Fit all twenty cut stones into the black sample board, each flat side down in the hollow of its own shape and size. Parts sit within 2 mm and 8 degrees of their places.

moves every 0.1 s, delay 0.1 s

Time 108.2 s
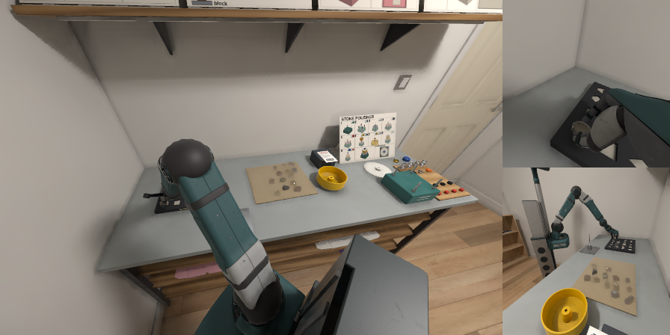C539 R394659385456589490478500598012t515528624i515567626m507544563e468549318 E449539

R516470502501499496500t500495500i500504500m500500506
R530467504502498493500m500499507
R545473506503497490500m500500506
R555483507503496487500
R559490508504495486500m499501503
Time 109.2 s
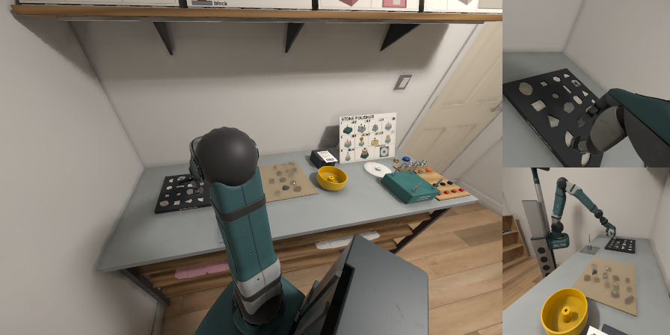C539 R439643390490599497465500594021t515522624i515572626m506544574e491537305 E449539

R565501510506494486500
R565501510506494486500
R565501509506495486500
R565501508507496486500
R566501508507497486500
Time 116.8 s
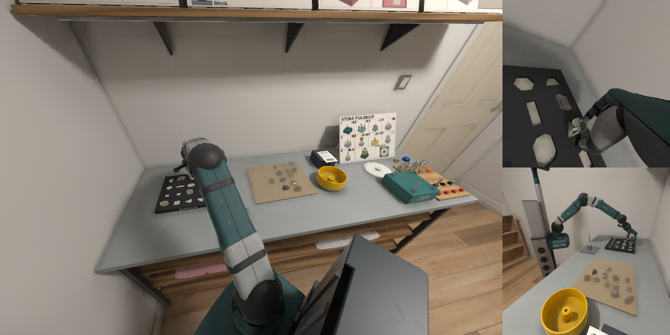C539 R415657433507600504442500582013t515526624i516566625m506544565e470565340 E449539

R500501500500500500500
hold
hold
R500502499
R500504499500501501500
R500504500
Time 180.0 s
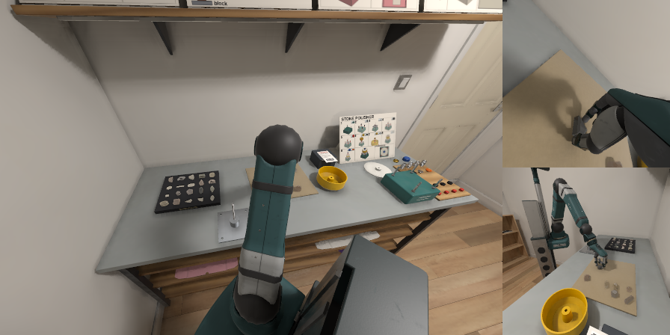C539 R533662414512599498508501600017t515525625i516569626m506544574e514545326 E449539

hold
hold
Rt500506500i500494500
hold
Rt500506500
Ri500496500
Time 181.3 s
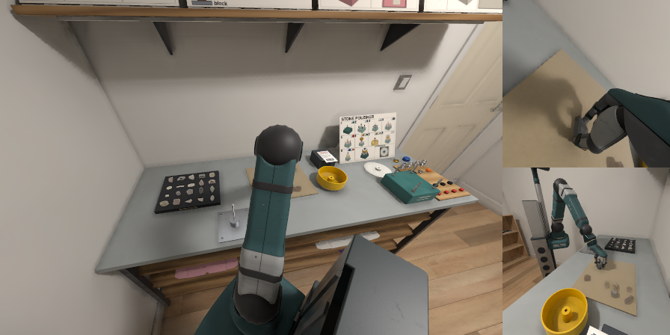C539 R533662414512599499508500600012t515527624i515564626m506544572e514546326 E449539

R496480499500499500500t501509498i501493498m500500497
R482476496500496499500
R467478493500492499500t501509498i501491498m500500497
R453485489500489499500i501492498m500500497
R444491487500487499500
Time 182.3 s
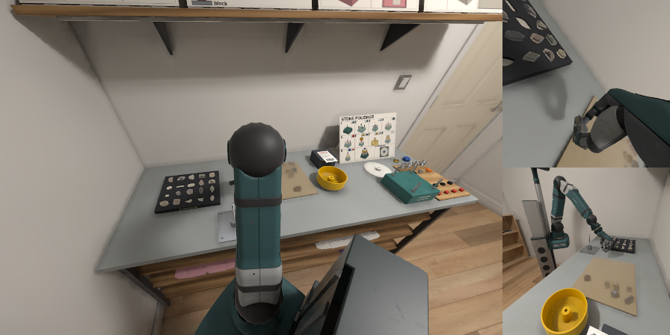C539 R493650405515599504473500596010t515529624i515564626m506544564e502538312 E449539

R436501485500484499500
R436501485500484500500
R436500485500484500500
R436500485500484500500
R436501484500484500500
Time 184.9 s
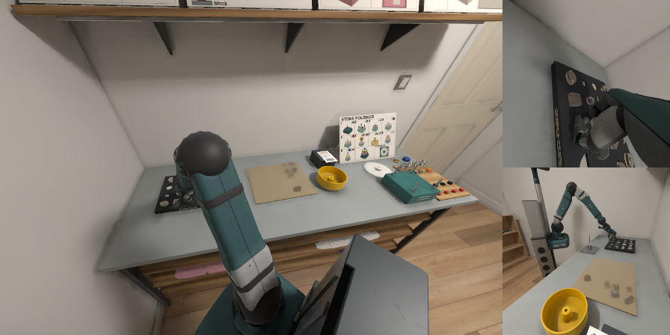C539 R422659389512598515422500563010t515529624i515564626m506544563e477544317 E449539

Rt500504499i501496499
R500501500t501500500i501500500
Rt500498500i500502500
Rt500496500i500504500
Ri500504500
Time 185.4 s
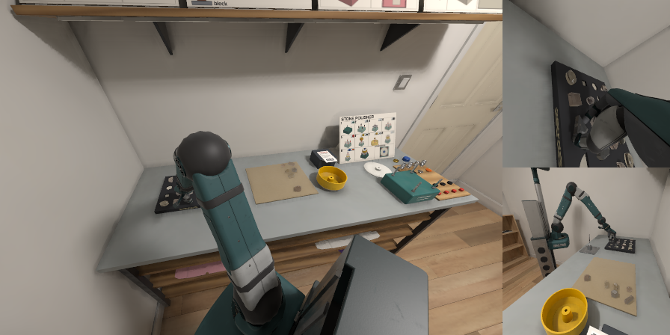C539 R422659389512598515422500563012t515527624i516565626m506544563e477544317 E449539

hold
Rt500498500i500503500
Rt500499500i499503500
Ri499504500
hold
R501495501i500502501
R502485501500501500500
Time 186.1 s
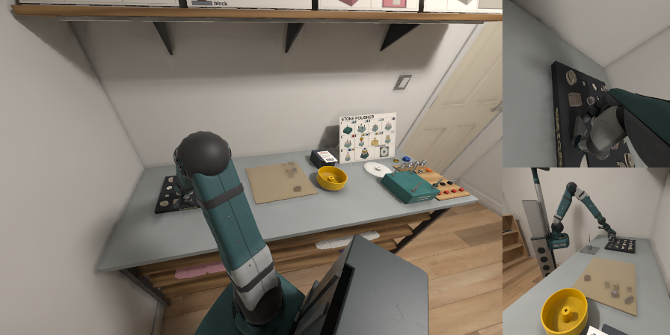C539 R422659389512598515422500563018t515524624i515570625m506544563e478544316 E449539

R512480506500503500500t500501500m500499504
R529481513501506500500i500499499m500500506
R543486519501508499500i500498499m500500508
R552492523501510498500m500500503
R556498526501511498500m500500502
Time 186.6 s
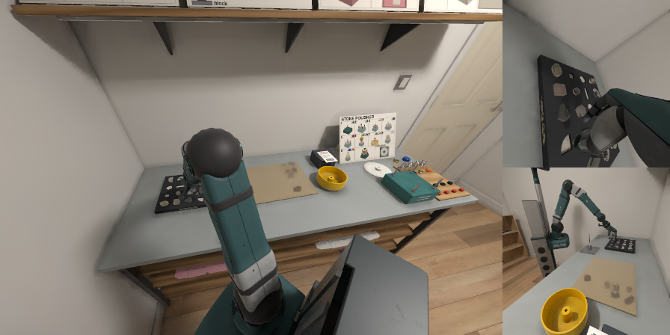C539 R433651394514598515427500569017t515525624i515570625m506544569e484541313 E449539

R558500527502511498500m500500502
R559500527502511498500m500499503
R560500527501511498500m500500502
R560500527501511498500m500500502
R560500527501511498500m500501502
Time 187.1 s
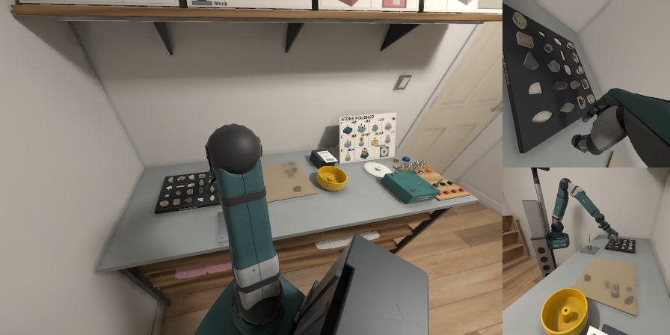C539 R466651408520597513445500583016t515525624i515570625m506543572e494540317 E449539

R561500527501511498500
R561500527501510498500
R560500527502510497500
R560501526502509497500
R560501526501509497500
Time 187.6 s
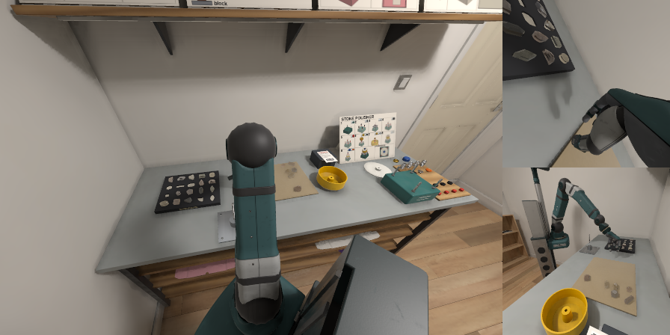C539 R497650422525596510462500592016t515525624i515569625m506543574e502544324 E449539

R560500526501509498500
R560500526501509498500
R560500526501508498500
R559500526501507497500
R559501526501507497500
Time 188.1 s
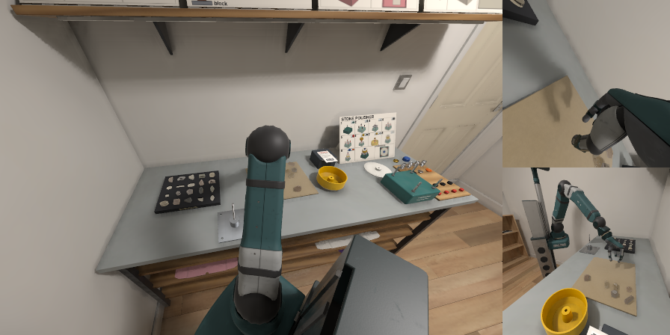C539 R525651434529595507476501597016t515525624i515569625m506543574e510549332 E449539

R557503525501507498500
R552506523501506498500
R542509518501504498500
R527513511501502498500
R514513506501501499500
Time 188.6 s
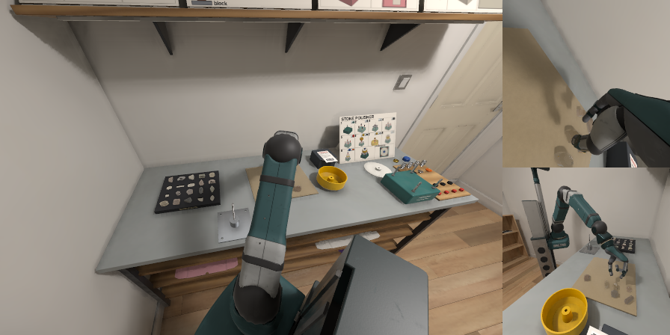C539 R554654447533594504487501599016t515525624i515569625m506543574e522561343 E449539

hold
R502501500
hold
hold
R504500503t500504500i500496500
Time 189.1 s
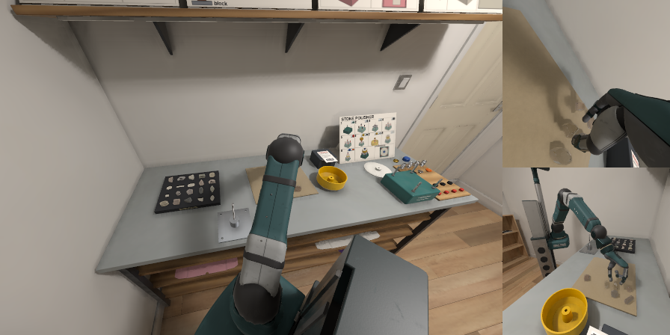C539 R556656448534594504488500599016t515525624i515569625m506543574e522562344 E449539

R509501505500501500500
R513505507500502500500t500504500i500496500
R513510507t500504500i500496500
R508513505500501500500t500504500i500496500
R502514502t500504500i500496500
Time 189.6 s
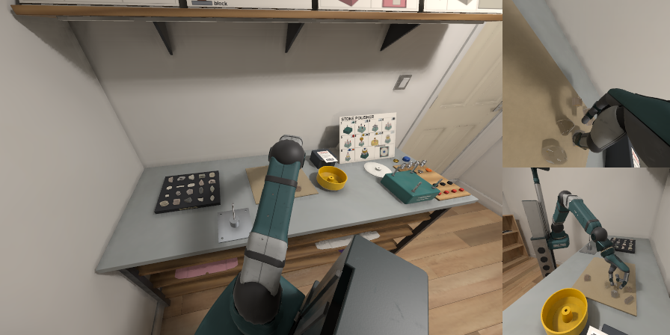C539 R561659451534594503490500600009t515530624i515565625m506543574e525567347 E449539

R495509503500499500500t500504500i500495500
R490503505500498500500t499504500i500495500
R487500506500498500500t500504500i501495500
R485499506500497500500t500504500i501495500
R485500504t500504500i500495500
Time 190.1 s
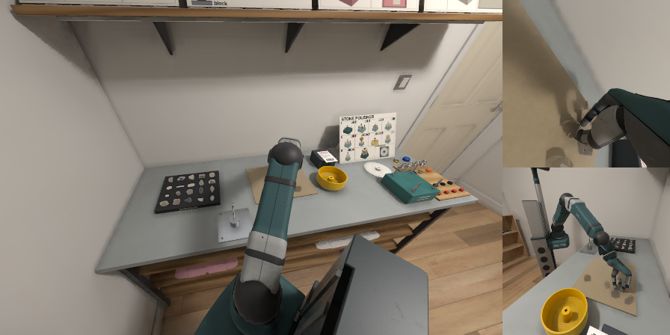C539 R558662453534594504488501599001t515535624i516558625m506544574e524569349 E449539

R485500502501498500500t500504500i500495500
R484500499501498500500t500504500i501495500
R484499498500497500500t500504500
R487500497t500502499i500497499
R491499498t500504499i500495499m500500498
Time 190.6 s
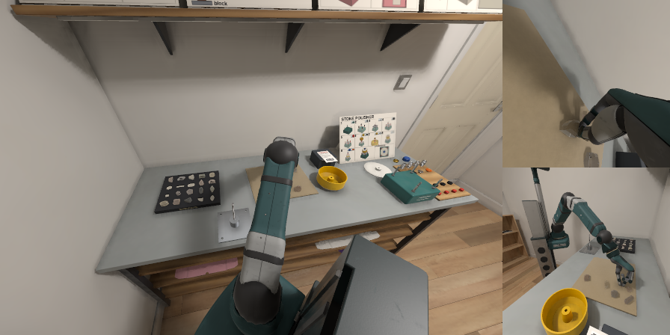C539 R549662453534594506483500599000t515540625i517553626m506544574e520567348 E449539

R495490499m500500497
R498482499500501501500
R501485497499507506500m500500498
R504492495498514511500
R506496494499518514500
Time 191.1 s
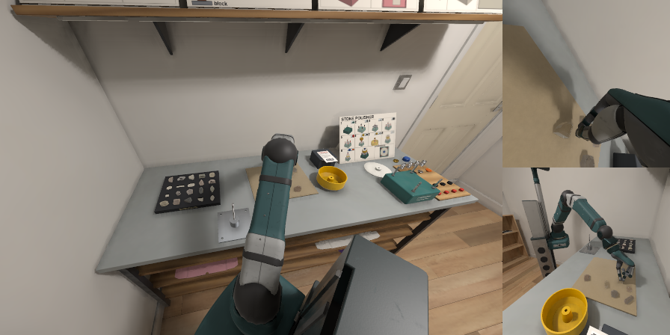C539 R548657452528596503490500599000t515539625i517550625m506544571e520564346 E449539

R507498493501521515500m500500501
R507499492502523516500
R507500492502523516500
R507500491504523515500
R507500491506523514500
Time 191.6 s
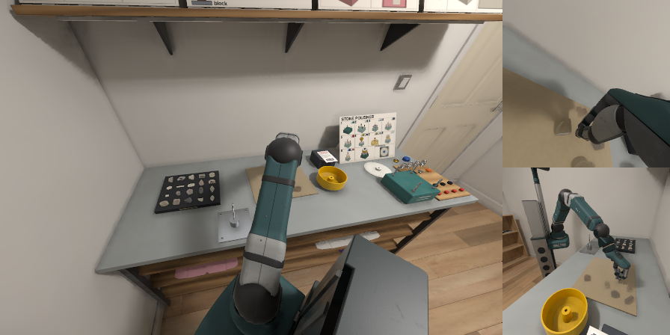C539 R550656448499600500531500595000t515539625i517550625m506544572e522562344 E449539

R507500490507522514500
R506501490507522514500
R505500490508519512500
R504501491507515509500
R503501495504509505500
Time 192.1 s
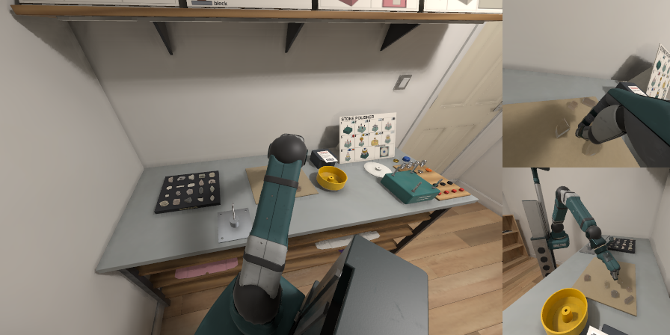C539 R552656443478596519565500576000t515539625i517550625m506544572e523558339 E449539

hold
R500500500500500500500
hold
hold
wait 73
R499500502497494496500t500504499i500499500
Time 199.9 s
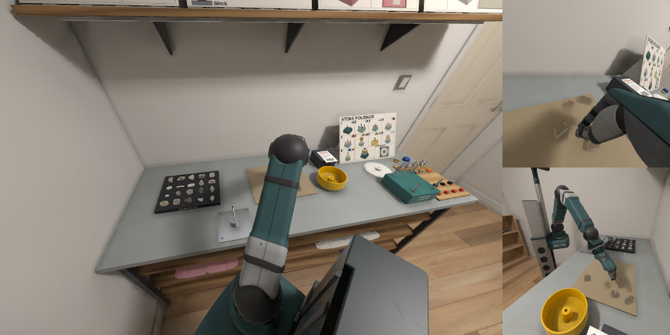C539 R552656443476595522568500573000t515539625i517550625m506544572e523558339 E449539

R497500504494488492500t500499500i499504501m500500501
R495499506492483489500t500490500i498514501m500500502
R494499506492479487500t500484500i499512499m500500502
R494499505493478486500i499516500
R493500505494477486500i499510499m500500501
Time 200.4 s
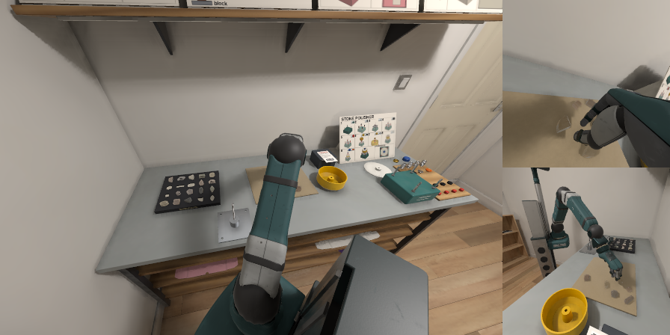C539 R551656444490599505545500589008t515529625i516561626m506544574e523560341 E449539

R493500505495477485500
R493500504496477485500i500502500
R493501503498478485500i500501500
R492501503499478484500
R492501503501478483500
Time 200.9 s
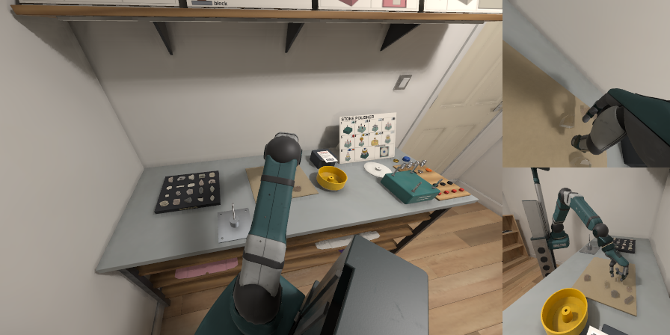C539 R549656446519598499504500600018t515524625i515570625m506544574e521561343 E449539

R493501502502479483500
R493501502504480482500
R492502502505481482500
R492504502505483483500
R494507501505487486500
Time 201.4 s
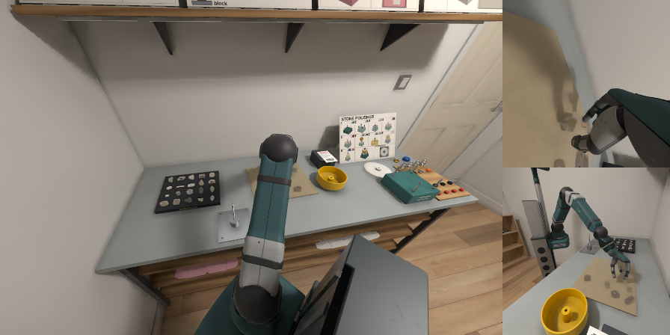C539 R546657449549585520463500593018t515524625i515570625m506544574e517560343 E449539

R496512501504492491500
R498515500502496496500
R499510500
R500503500
hold
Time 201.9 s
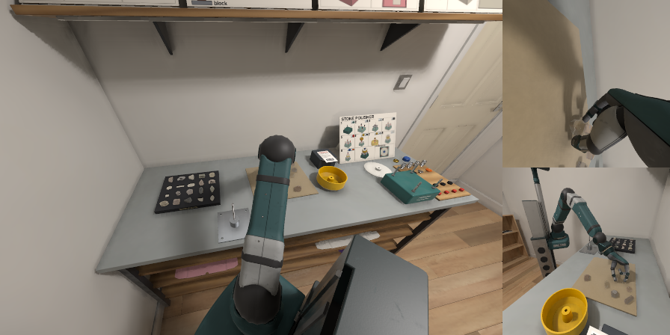C539 R545662449555579527456500590018t515524625i515570625m506544574e517561344 E449539

hold
Rt500507500i500495500
hold
R500501500i500495500
Rt500501500
R500501500501499499500t500502499m500500499
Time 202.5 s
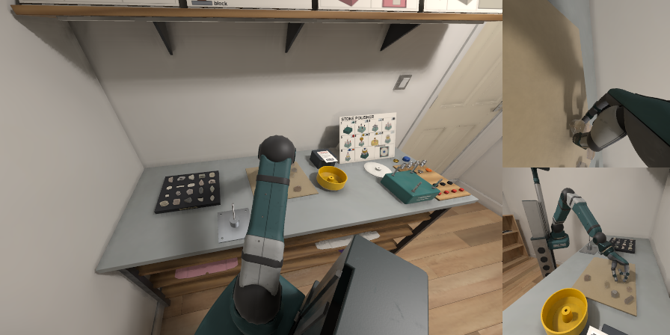C539 R545662449554580527456500590011t515528625i515566626m506544574e517561345 E449539

R499501499503497495500m500500498
R499501499504494492500t501503499
R499500499503496494500
hold
hold
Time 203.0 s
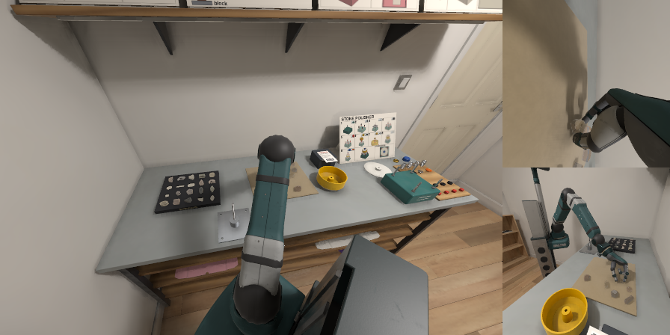C539 R545662449559574533451500587011t515529624i515566626m506544573e517561344 E449539

Rt500501500i500499500m500500499
Rm500500499
R500501500t500499500i500501500m500500501
Rt500497500i500503500m500500501
Rt500495500i500505500
Rt500496500
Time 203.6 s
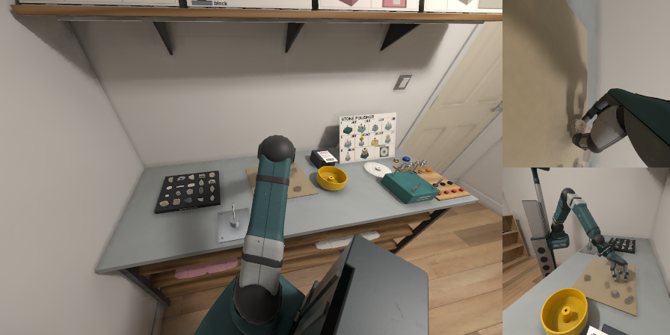C539 R545662449559574533451500587014t515527625i515568626m506544573e517561344 E449539

Ri500502500
Rm500500501
Ri500499500
R500499500
R500498500
R500493501499501502500
R501489501497504505500
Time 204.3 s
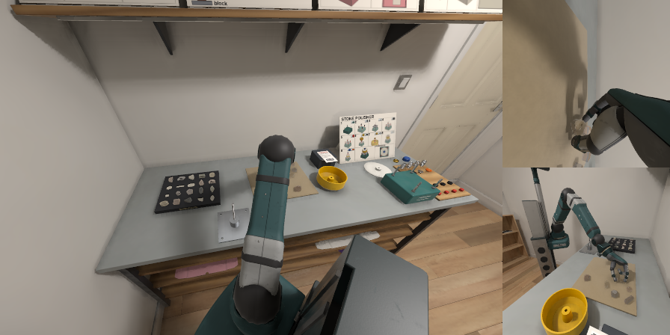C539 R545662449559574533451500587018t515524625i515571626m506544574e516561344 E449539

R501489501494509512500
R501492501492514517500
R502495501492517520500
R503496501493520521500
R503496501495522520500
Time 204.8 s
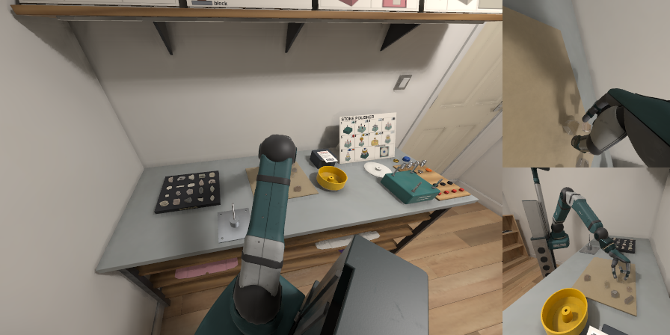C539 R545658449544589515469500595018t515524625i515571626m506544574e517561344 E449539

R503497501497523520500
R503499500499524519500
R503499500501524518500
R503499499503525518500
R503500498504525517500
